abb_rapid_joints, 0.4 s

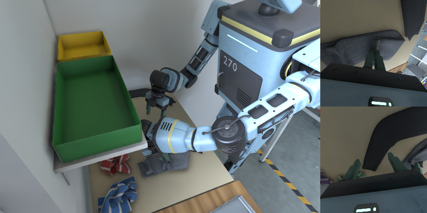R joints 32 10 -28 109 20 -111 6, 422 -125 873, 15 9 -98, -49 87 1, 80. L joints 75 7 -88 52 82 -96 119, 453 95 813, -41 13 -91, -86 27 43, 7. Torso joints 502. Base. Camera 669 553 1553, -29 -71 -65, -93 36 1
T_ROB_R: MoveAbsJ [31.7,9.9,-27.9,108.6,20.4,-111.0,5.6], vmax, fine, tool0;
T_ROB_R: g_MoveTo 80.2;
T_ROB_L: MoveAbsJ [75.3,7.0,-87.7,51.7,82.1,-95.5,118.5], vmax, fine, tool0;
T_ROB_L: g_MoveTo 7.2;
Set_torso [502.0];
Set_base [0.0,0.0,0.0];

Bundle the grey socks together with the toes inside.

T_ROB_L: MoveAbsJ [75.2,6.4,-87.8,50.3,81.9,-95.5,118.5], vmax, fine, tool0;
T_ROB_L: g_MoveTo 8.1;
